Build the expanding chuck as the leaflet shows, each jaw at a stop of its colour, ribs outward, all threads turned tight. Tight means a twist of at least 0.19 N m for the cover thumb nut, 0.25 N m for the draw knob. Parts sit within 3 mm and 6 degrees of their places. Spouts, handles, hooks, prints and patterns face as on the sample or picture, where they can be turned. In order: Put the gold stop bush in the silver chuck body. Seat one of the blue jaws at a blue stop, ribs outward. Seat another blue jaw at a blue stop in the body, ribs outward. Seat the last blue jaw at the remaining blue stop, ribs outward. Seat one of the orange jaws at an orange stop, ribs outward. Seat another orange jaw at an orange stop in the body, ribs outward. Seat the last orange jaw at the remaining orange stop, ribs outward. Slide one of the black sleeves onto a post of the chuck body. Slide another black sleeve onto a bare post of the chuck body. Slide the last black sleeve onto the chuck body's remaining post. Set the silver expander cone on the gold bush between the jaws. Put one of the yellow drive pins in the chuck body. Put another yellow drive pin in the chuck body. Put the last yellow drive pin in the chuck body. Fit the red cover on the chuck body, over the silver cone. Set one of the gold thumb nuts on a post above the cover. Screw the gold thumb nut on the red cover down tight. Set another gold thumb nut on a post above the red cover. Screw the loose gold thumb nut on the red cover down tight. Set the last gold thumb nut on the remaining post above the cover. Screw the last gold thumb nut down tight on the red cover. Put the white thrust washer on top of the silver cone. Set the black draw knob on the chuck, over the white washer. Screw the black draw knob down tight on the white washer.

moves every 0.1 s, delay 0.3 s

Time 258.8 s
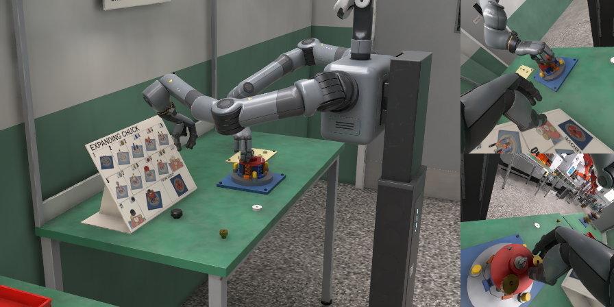C518 R513675791500600499519499402028t516524623i526569624m506569625r487540566e575593853 L461660772500600500426500433029t517476624i526431625m506431625r487460566e500613693

R499499500500469500500
R500499500501477500500
R501500500501485500500t500502500i500498500m500497500
R500500500500492500500t500504500i500496500m500495500
R500500500m500495500
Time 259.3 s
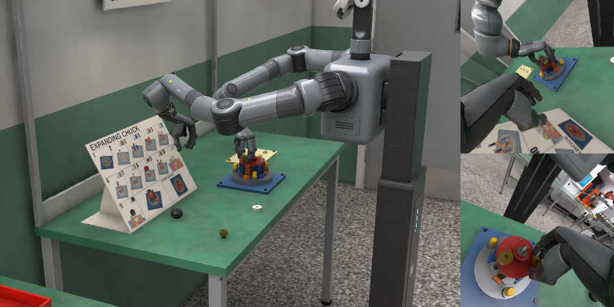C518 R513676791500600499573499431028t516524623i526569624m506569625r487540566e565597843 L461660772500600500426500433029t517476624i526431625m506431625r487460566e500613693

Rt500499500i500496500m500495500
Ri500496500m500495500
Ri500496500m500495500
Ri500495500m500499499
Rt501510499i500497499m500496498r500500499
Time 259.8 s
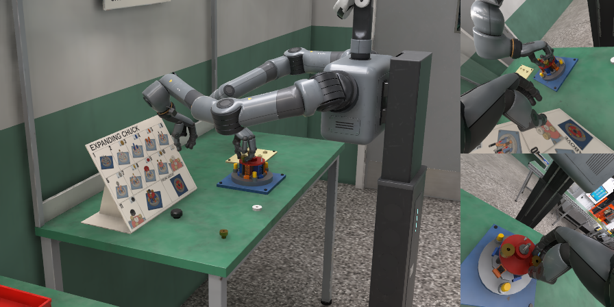C518 R513675791500600499579499439021t516526623i525564624m506563625r487540566e564597842 L461660772500600500426500433029t517476624i526431625m506431625r487460566e500613693

Rt502519495i499493497m500492496r500500497
Rt502520495i499492497m500490496
R500500500500503500500t502519495i499489497m500489496r500500497
R501500500500517500500t502518495r500500497e509495511
R501500500500529500500r500500497
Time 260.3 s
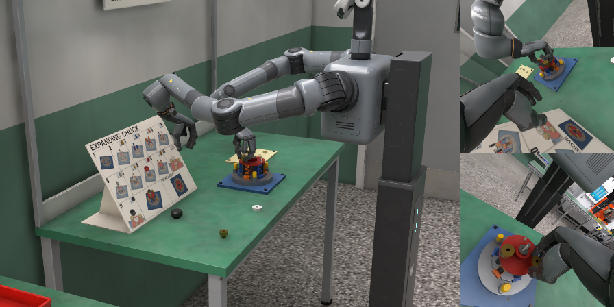C518 R513676791500600499579500439017t516528623i525562624m506561624r487540564e564597842 L461660772500600500426500433029t517476624i526431625m506431625r487460566e500613693

R500500500500522500500t504522493i499489496m500488495r500500497
Rt506525492i499489496m500486494r500500497
Rt508528490i499488495m500484492
Rr500501498
hold
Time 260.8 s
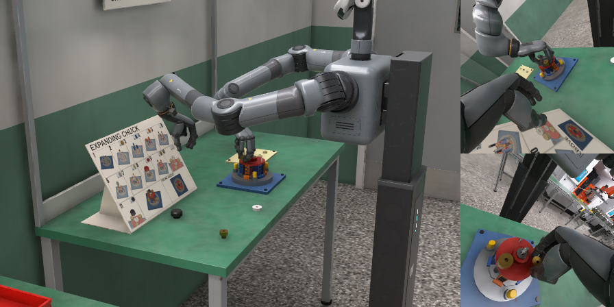C518 R514675791500600499558500418016t513528623i525560624m506561625r487540560e568596847 L462660772500600500426500433029t517476624i526431625m506431625r487460566e500613693

Rt508527490r500501499
hold
Rt509527490r500501499
R500500500500503500500
R501500500500515500500
R501500500500526500500e515492515
